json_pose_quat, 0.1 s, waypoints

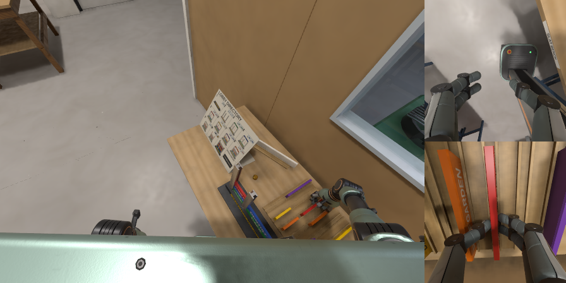R 347 -539 38, 0 0 -100, 86 51 0, 10, tips 0 -15 146, 12 12 147, -12 12 147. L 152 252 241, 0 3 -100, -4 -100 -3, 49, tips 0 34 146, 12 -32 146, -12 -32 146. Base. Camera 122 0 942, 55 1 -83, 2 -100 0
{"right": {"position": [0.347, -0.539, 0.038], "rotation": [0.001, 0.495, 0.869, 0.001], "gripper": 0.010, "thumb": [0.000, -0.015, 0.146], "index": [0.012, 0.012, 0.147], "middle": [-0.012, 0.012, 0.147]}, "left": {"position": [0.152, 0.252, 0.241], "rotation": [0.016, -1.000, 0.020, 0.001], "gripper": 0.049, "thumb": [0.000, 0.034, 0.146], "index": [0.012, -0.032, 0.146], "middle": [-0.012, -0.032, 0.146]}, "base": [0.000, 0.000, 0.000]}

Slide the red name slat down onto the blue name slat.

{"right": {"position": [0.347, -0.540, 0.054], "rotation": [-0.001, 0.492, 0.871, 0.000], "gripper": 0.000, "thumb": [0.000, 0.008, 0.134], "index": [0.012, -0.006, 0.139], "middle": [-0.012, -0.004, 0.140]}, "left": {"position": [0.152, 0.251, 0.242], "rotation": [0.016, -1.000, 0.016, 0.001], "gripper": 0.050, "thumb": [0.000, 0.033, 0.145], "index": [0.012, -0.033, 0.147], "middle": [-0.012, -0.033, 0.147]}}
